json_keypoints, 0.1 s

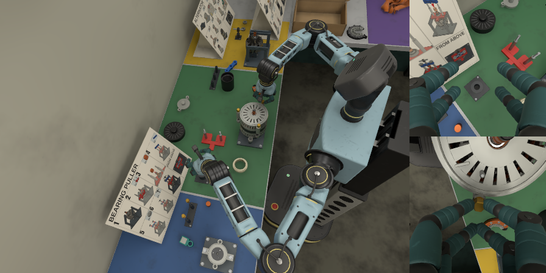R 385 -136 174, 1 -8 -100, 100 9 0, 9, tips 19 -11 130, 19 14 130, -19 4 130, -19 -6 130. L 494 299 236, 61 -28 -74, -42 -91 0, 47, tips 19 32 131, 19 -32 131, -19 -32 131, -19 32 131. Base. Camera 168 585 1198, 32 -36 -88, -87 -48 -12
{"right": {"points": [383.5, -125.8, 293.7, 370.6, -137.0, 174.1, 399.2, -134.3, 174.2], "thumb": [18.5, -11.1, 130.3], "index": [18.6, 13.8, 130.4], "middle": [-18.6, 3.9, 130.2], "ring": [-18.6, -6.5, 129.9]}, "left": {"points": [420.8, 333.1, 324.8, 479.5, 268.5, 235.8, 507.9, 329.4, 235.8], "thumb": [18.7, 31.9, 131.3], "index": [18.6, -31.6, 131.1], "middle": [-18.6, -32.0, 131.1], "ring": [-18.6, 32.2, 131.0]}, "base": [0.0, 0.0, 0.000]}

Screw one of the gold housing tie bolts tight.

{"right": {"points": [379.9, -125.0, 293.4, 366.7, -129.5, 173.8, 384.4, -138.8, 173.8], "thumb": [18.5, 3.2, 123.8], "index": [18.6, -8.3, 119.6], "middle": [-18.6, -17.7, 116.8], "ring": [-18.6, 14.4, 117.5]}, "left": {"points": [421.0, 333.0, 324.7, 479.7, 268.4, 235.7, 508.1, 329.3, 235.6], "thumb": [18.7, 31.6, 131.6], "index": [18.6, -31.8, 131.2], "middle": [-18.6, -32.3, 131.4], "ring": [-18.6, 32.5, 131.3]}}
